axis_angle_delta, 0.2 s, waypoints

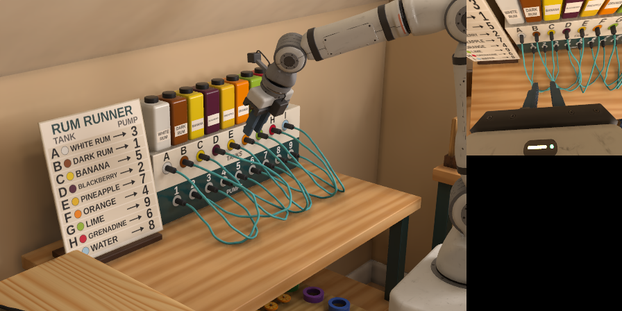R 562 120 287, 49 -5 -87, -11 -99 0, 23. Base. Camera -349 1429 799, 56 -76 -34, -80 -59 -1

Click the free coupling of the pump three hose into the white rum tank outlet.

done
